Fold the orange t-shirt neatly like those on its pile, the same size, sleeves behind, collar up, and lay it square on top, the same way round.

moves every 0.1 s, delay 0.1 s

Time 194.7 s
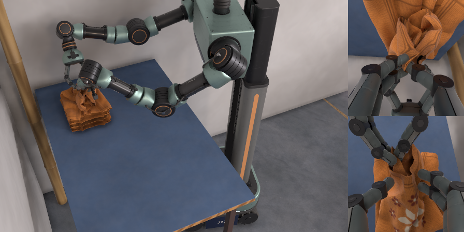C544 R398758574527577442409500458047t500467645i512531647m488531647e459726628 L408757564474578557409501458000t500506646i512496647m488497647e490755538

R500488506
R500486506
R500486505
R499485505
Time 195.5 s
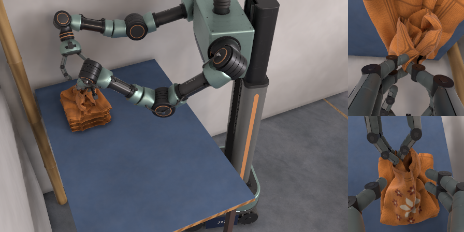C544 R396749578527577443409500458060t500461645i512538647m488538647e457721629 L408757564474578557409501458000t500505645i512497647m488497647e490755538

R502498501
hold
hold
L502500498501500501500
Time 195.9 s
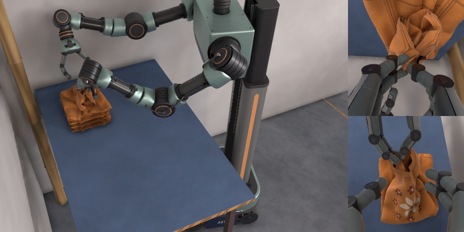C544 R396748578527577443409500458060t500461645i512538647m488538647e457721630 L408757564474578557409501458000t500505646i512497647m488497647e490755538

L502500496
L502501493501500501500
L502501493502500502500
L503503492
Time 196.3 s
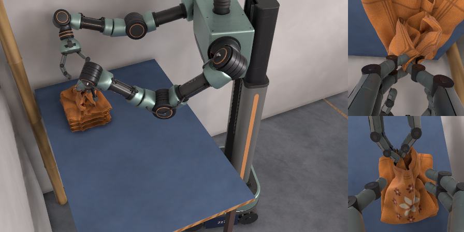C544 R396748578527577443409500458060t500461645i512538647m488538647e457721630 L408758562472576559409500458000t500505646i512497647m488497647e491756536

L503503492502500501500
L503503493502500501500
L502504493502500501500
L502505493502500502500
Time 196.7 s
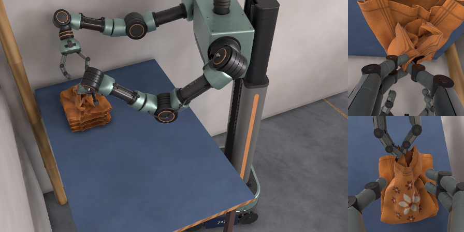C544 R396748578527577443409500458060t500461645i512538647m488538647e457721629 L409759559471574561409500457000t500505645i512497647m488497647e493758532

L502506494502500501500
L502506494502500501500
L502506495502500501500
L502506496502501501500
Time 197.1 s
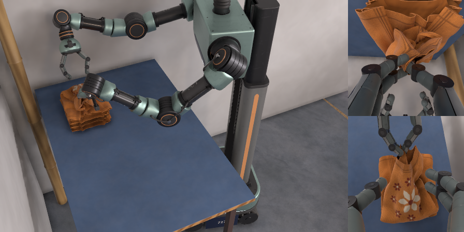C544 R396748578527577443409500458060t500461645i512538647m488538647e457721629 L409762556470572563410500457000t500505645i512497647m488497647e495760529

L502507496
L501505497501500501500
L501504498
L501502499
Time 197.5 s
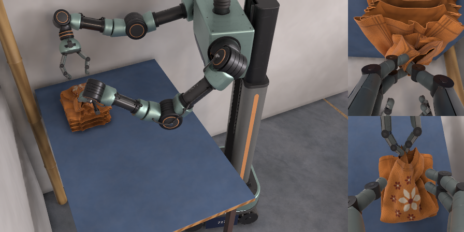C544 R396748578527577443409500458060t500461645i512538647m488538647e457721629 L409765555470571564409499458000t500505645i512497647m488497647e496762528

hold
hold
hold
L500500499501500500500
L499501498
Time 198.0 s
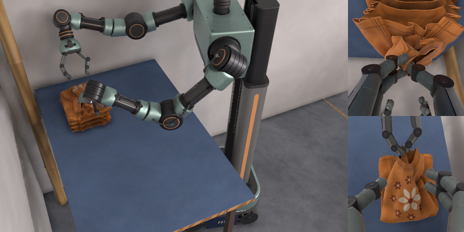C544 R396748578527577443409500458060t500461645i512538647m488538647e457721629 L409766555470570564409500458000t500505645i512497647m488497647e496762527

L498502496
L498503496
L498504496501500500500
L498504495
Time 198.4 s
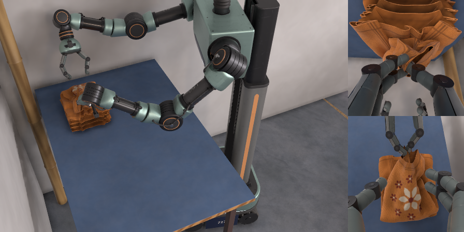C544 R396748578527577443409500458060t500461645i512538647m488538647e457721629 L408767553470570565409500458000t500505645i512497647m488497647e496761526

L497504495
L497505496
L497506495
L497507495
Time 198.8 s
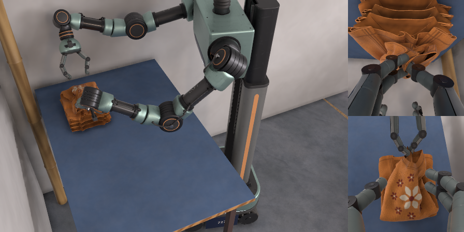C544 R396748578527577443409500458060t500461645i512538647m488538647e457721629 L406770551470570565409500458000t500505645i512497647m488497647e496761524

L497507495
L498506496
L500505498
L502504500
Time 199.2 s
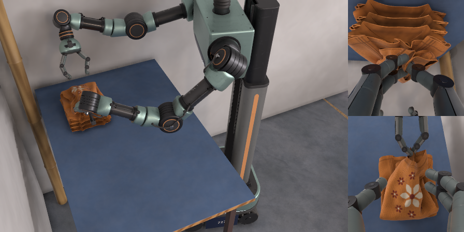C544 R396748578527577443409500458060t500461645i512538647m488538647e457721629 L405773549470570565409500458000t500505645i512497647m488497647e496761523

L505503501
L507501502
L508501502
L508501502
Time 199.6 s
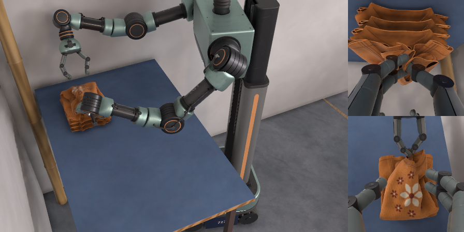C544 R396748578527577443409500458060t500461645i512538647m488538647e457721629 L407774550470570565409500458000t500505645i512497647m488497647e498763523

hold
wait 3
Lt500477485i500519489m500517490
Lt500500496i500497497m500495498
Lt500525500i500479499m500475500
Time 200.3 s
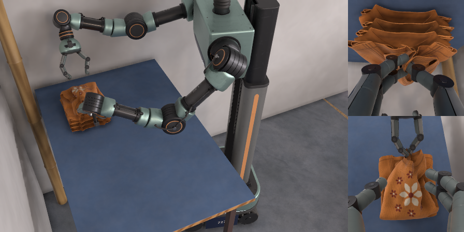C544 R396748578527577443409500458060t500461645i512538647m488538647e457721629 L408774550470570565409500458000t500506645i512496647m488497646e499763523

Lt500529501i500472500m500468501
Lt500533501i500471501m500468501
Lt500517500i500479500m500482500
Li500489500
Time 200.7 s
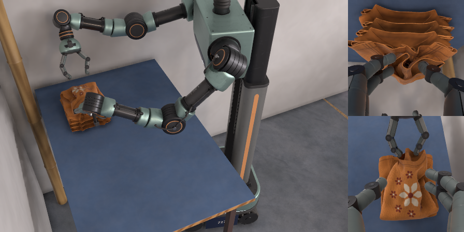C544 R396748578527577443409500458060t500461645i512538647m488538647e457721629 L408774550470570565409500458056t500538645i512466647m488464647e499763523

Lt500501500m500498500
Li500499500
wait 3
L503496498
L504493496
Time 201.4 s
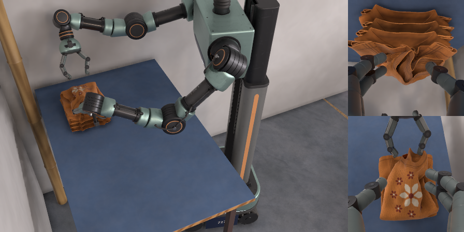C544 R396748578527577443409500458060t500461645i512538647m488538647e457721629 L408774550470570565409500458060t500540645i512462647m488462647e499763523

L506492493
L507492491
L508493490
L509494490
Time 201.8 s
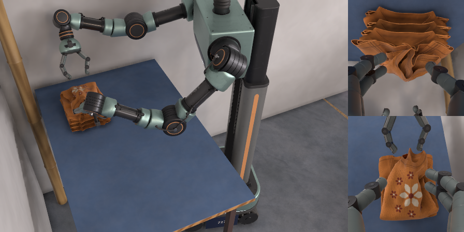C544 R396748578527577443409500458060t500461645i512538647m488538647e457721629 L410771546470570565409500458060t500540645i512462647m488462647e500764520

L510495489
L511496488
L511497489
L510497490
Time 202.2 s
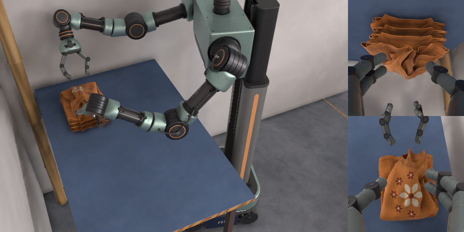C544 R396748578527577443409500458060t500461645i512538647m488538647e457721629 L414770542470570565409500458060t500540645i512462647m488462647e502765515

L509498492
L508499493
L506499496
hold
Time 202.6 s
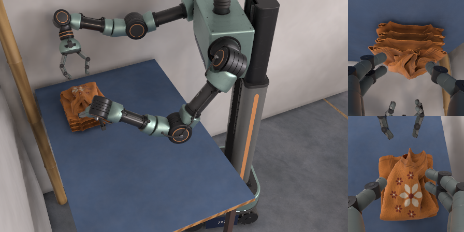C544 R396748578527577443409500458060t500461645i512538647m488538647e457721630 L417770538470570565409500458060t500540645i512462647m488462647e505766512

hold
hold
L501499501500500501500
Lt500509500i500507500m500489500
L501499500t500513501m500481500
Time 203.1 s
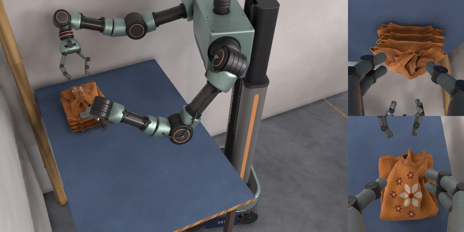C544 R396748578527577443409500458060t500461645i512538647m488538647e457721629 L417770539469569565409500458065t500544646i512465647m488457647e505766512

hold
Lt500515499m500486499
Lt500514499m500489500
Lt500513499m500493500
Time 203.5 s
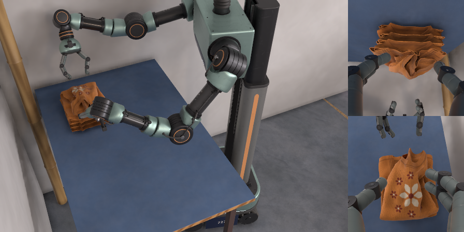C544 R396748578527577443409500458060t500461645i512538647m488538647e457721629 L417770538469569565409500458087t500559646i512469647m488440647e505766512

Lt500510499m500496500
Lt500509499
Lt500509499
Lt500508498
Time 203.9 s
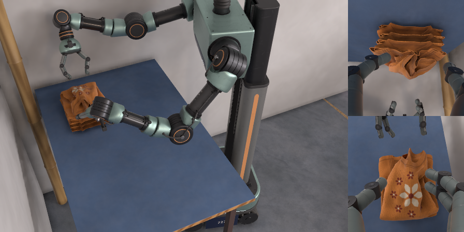C544 R396748578527577443409500458060t500461645i512538647m488538647e457721629 L417770538469569565409500458101t500571645i512469647m488436647e505766512

Lt500509498
Lt500509497
Lt500508497
L501499501t500508496
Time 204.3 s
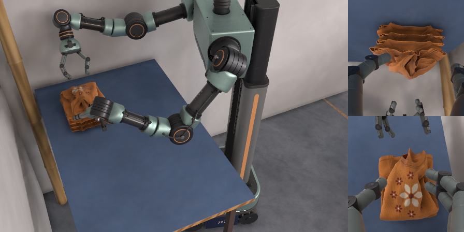C544 R396748578527577443409500458060t500461645i512538647m488538647e457721629 L417770538469569565409500458112t500582642i512469647m488436647e505766512

L499499504t500508496
L497500508499500501500
L495500512t500505497
L494500514498499501500t500505497
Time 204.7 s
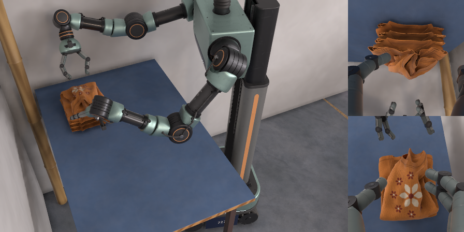C544 R396748578527577443409500458060t500461645i512538647m488538647e457721629 L416770541469570565409499458120t500590638i512469647m488436647e504766515

L493500515498499501500
L494501515498500502500
L494501514498500502500
L494501514498500502500
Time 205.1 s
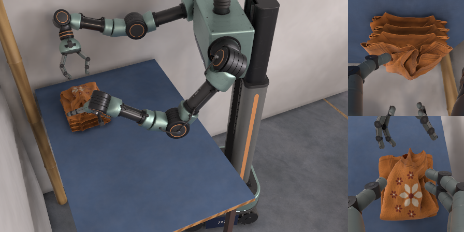C544 R396748578527577443409500458060t500461645i512538647m488538647e457721629 L413771547467571563410496457124t500594635i512469647m488436647e502766521

L494500512498500501500t500499500
L496500510498500501500
hold
Lt500499500
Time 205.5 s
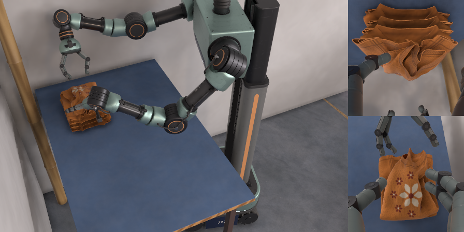C544 R396748578527577443409500458060t500461645i512538647m488538647e457721629 L410771551466572561410493458123t500593635i512469647m488436647e501765526

L501499500
hold
L501499501
L501499503500501501500t500499501
L500500504499501502500
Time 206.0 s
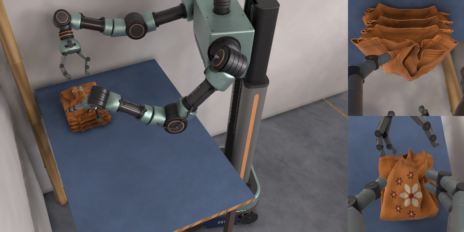C544 R396748578527577443409500458060t500461645i512538647m488538647e457721629 L410771551466572561410493458122t500592635i512469647m488436647e501765526

L500500506499502503500
L500500507499502503500t500501500
L499500507499503503500
L498501507498503503500t500502499
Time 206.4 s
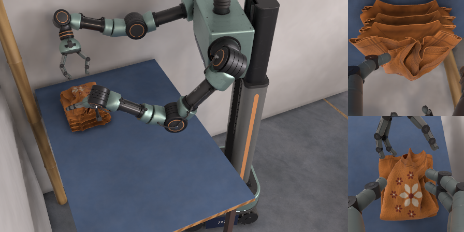C544 R396748578527577443409500458060t500461645i512538647m488538647e457721629 L410772554465571561409489460122t500592636i512469647m488436647e501766529

L497501507499502503500
L497501507499501502500
L497501507499501502500
L497501507
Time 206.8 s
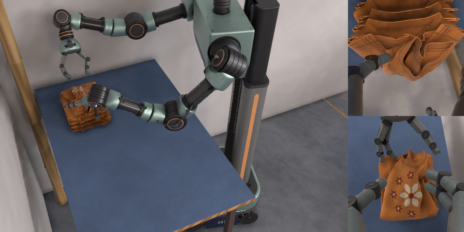C544 R396748578527577443409500458060t500461645i512538647m488538647e457721629 L408773557464571561408485464123t500593635i512469647m488436647e500765531

L496501507
L495501507
L495501506
L496502505
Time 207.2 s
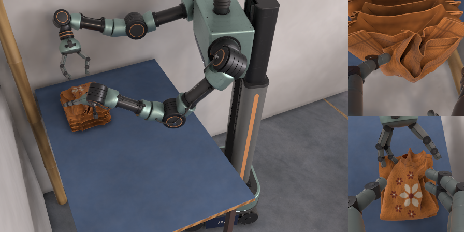C544 R396748578527577443409500458060t500461645i512538647m488538647e457721629 L406774560464571561408485464123t500593635i512469647m488436647e499764533

L498503503
L500503502
L501504501
L501504500
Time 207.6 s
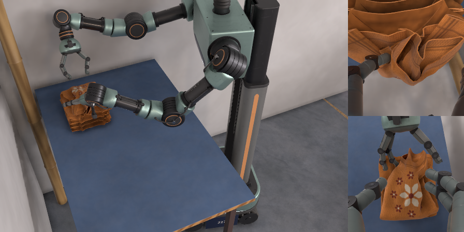C544 R396748578527577443409500458060t500461645i512538647m488538647e457721629 L405775561464571561408485464123t500593635i512469647m488436647e499764534

hold
hold
hold
L503500501
L504499502
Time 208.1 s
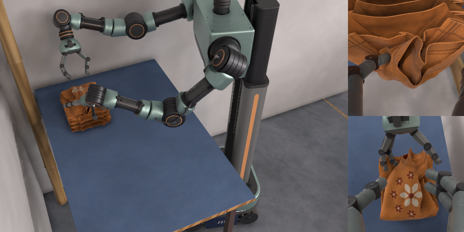C544 R396748578527577443409500458060t500461645i512538647m488538647e457721629 L405776560464571561408485464123t500593635i512469647m488436647e500764534

L506499503
L507499503
L508499503
L508498503
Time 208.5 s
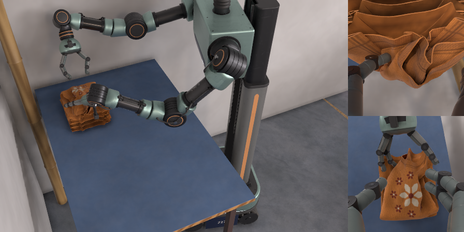C544 R396748578527577443409500458060t500461645i512538647m488538647e457721629 L407776561464571561408485464123t500593635i512469647m488436647e501766536

L508498503
L508499503
L507499502
L505499502
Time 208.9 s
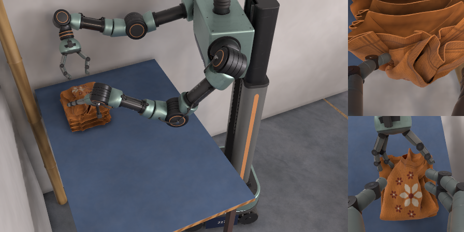C544 R396748578527577443409500458060t500461645i512538647m488538647e457721629 L410776563464571561408484464123t500593635i512469647m488436647e503767537

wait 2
L501499500
hold
L502498499t500485508i500505500m500503500
L503496497t500470510m500511500
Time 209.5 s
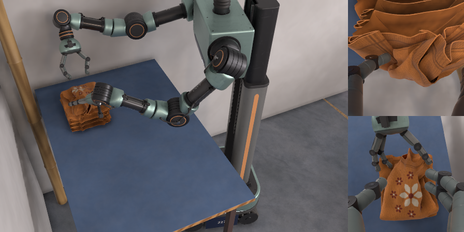C544 R396748578527577443409500458060t500461645i512538647m488538647e457721629 L411776563464571561408485464123t500593636i512469647m488436647e504767537

L505493495i500505500
L505491493t500480504i500505500m500511500
L505490492t500486501m500511500
L504490489t500487500m500511500
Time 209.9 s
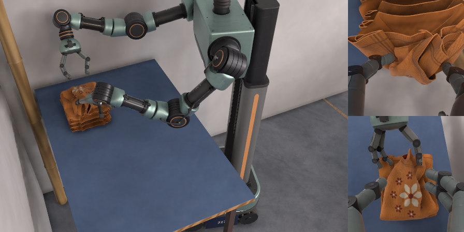C544 R396748578527577443409500458060t500461645i512538647m488538647e457721629 L412773561464571561408484464084t500563646i512475647m488448647e504768535

L504490487t500486500m500511500
L502490485501500499500t500486500m500511500
L501490483501499497500t500486500m500512500
L499491481502498496500t500488500m500512500
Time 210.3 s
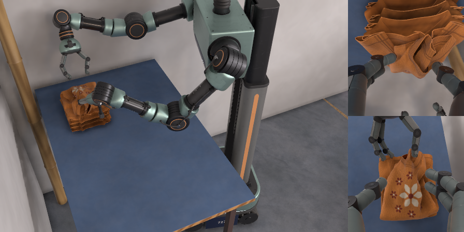C544 R396748578527577443409500458060t500461645i512538647m488538647e457721630 L413770555465571561408486463059t500546646i512477647m488461647e502766528

L499492481502497495500t500489500m500512500
L497494481502497494500t500488500m500506500
L496496483503497494500t500488500m500506500
L493497484503496493500t500497499i500502499m500504499
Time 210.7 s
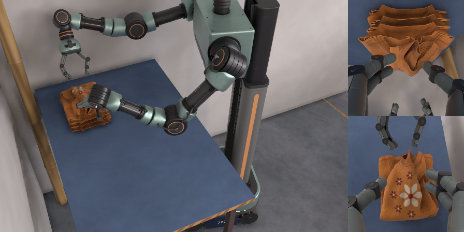C544 R396748578527577443409500458060t500461645i512538647m488538647e457721630 L411767546468572562409495459037t500530646i512477647m488473647e499763520

L490499486503496492500t500489496i500510497m500513497
L485500486503496492500t500496499i500502499m500503499
L482502487503496492500t500488497i500506498m500507498
L482502489503496492500t500501502i500494502m500496502
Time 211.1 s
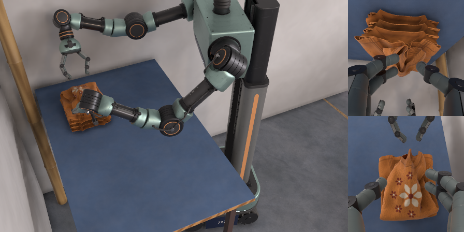C544 R396748578527577443409500458060t500461645i512538647m488538647e457721629 L407767541473572564411506455024t500523644i512482645m488481645e493757516

L483503491503496494500
L486503495501497496500
L489504498m500498500
L491505503
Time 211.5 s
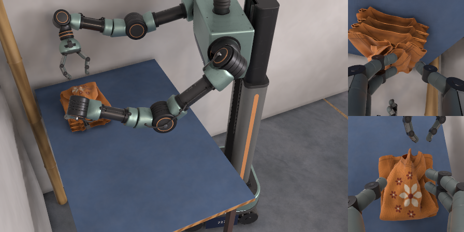C544 R396748578527577443409500458060t500461645i512538647m488538647e457721629 L400769537476572565414515451029t500523646i512477647m488478647e488750515

L493507506500500500500
L494507508
L496507507
L499504505
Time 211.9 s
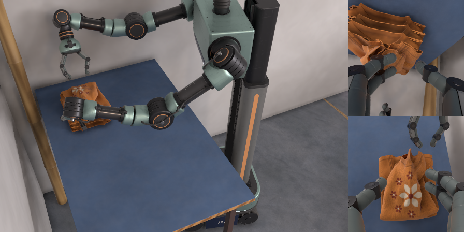C544 R396748578527577443409500458060t500461645i512538647m488538647e457721629 L396773540476572565414516451029t500524646i512477647m488477647e486749516

hold
hold
hold
L503498501
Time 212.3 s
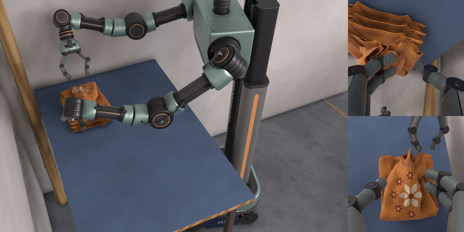C544 R396748578527577443409500458060t500461645i512538647m488538647e457721629 L396773540476572565414516451029t500524646i512477647m488477647e487749517

L506497502
L507497503500499500500
L506497504
L503499505
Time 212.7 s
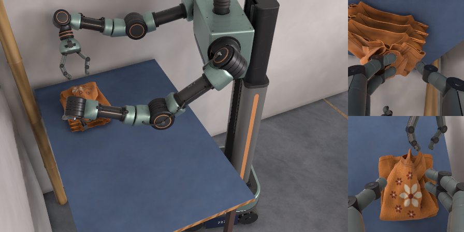C544 R396748578527577443409500458060t500461645i512538647m488538647e457721629 L398773541475572565415515450029t500524646i512477647m488477647e488751517

L501501506
L499502507
L498502508
L497502508
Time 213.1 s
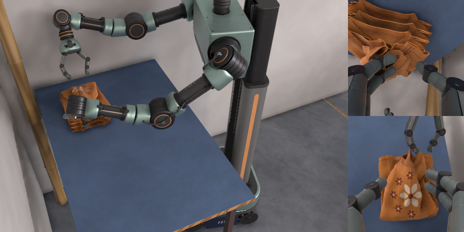C544 R396748578527577443409500458060t500461645i512538647m488538647e457721629 L397774544476572565415516450029t500524646i512477647m488477647e488751519

L498503508
L498503507
L499503506
L499502504
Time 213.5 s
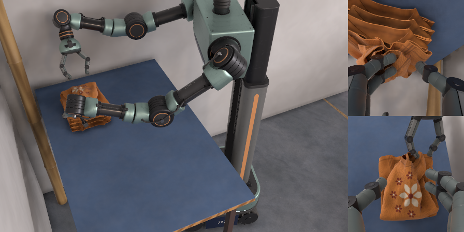C544 R396748578527577443409500458060t500461645i512538647m488538647e457721629 L396775547476572565415516450029t500524646i512477647m488477647e487751521

L499502504
hold
hold
hold
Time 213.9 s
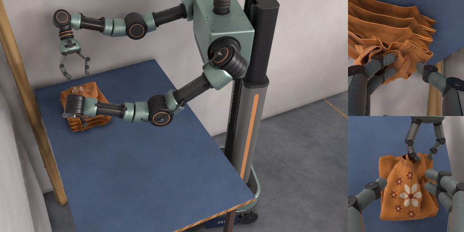C544 R396748578527577443409500458060t500461645i512538647m488538647e457721629 L395776548475572565415516450029t500524646i512477647m488477647e487751522

Lt500495500i500506500m500505500
L500499500
Lt500495500i500506500m500505500
L500498499t500495500i500506500m500505500
Lt500495500i500506500m500505500
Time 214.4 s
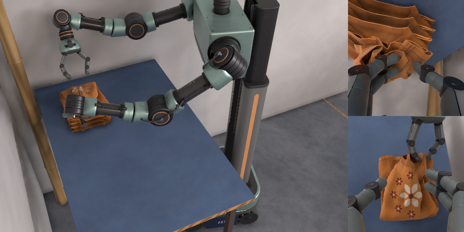C544 R396748578527577443409500458060t500461645i512538647m488538647e457721629 L395776547476572565415516450018t500518646i512483647m488483647e486750521

L500498500t500495500i500506500m500505500
Lt500495500i500506500m500505500
Lt500495500i500506500m500505500
Lt500495500i500506500m500505500
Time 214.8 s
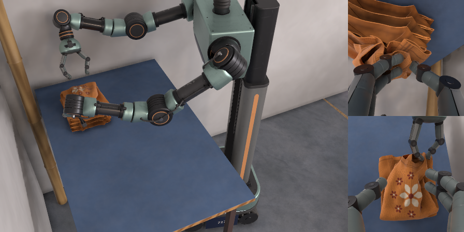C544 R396748578527577443409500458060t500461645i512538647m488538647e457721629 L394776547475572565415516450005t500512646i512490647m488488647e486750521

Lt500495500i500506500m500505500
Lt500495500i500507499m500506500
Lt500494500i500508499m500506500
Lt500498499m500507499
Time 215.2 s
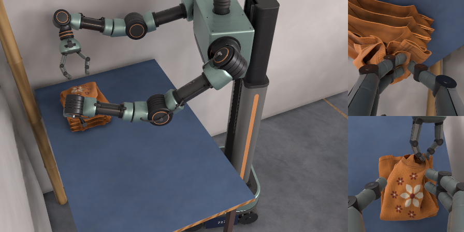C544 R396748578527577443409500458060t500461645i512538647m488538647e457721629 L394776547476572565415516450000t500510647i512493648m488491648e486750521

Lm500509498
Lt500486494i500512495m500511495
Lt500474487i500519490m500518491
Lt500465479i500527484m500525485
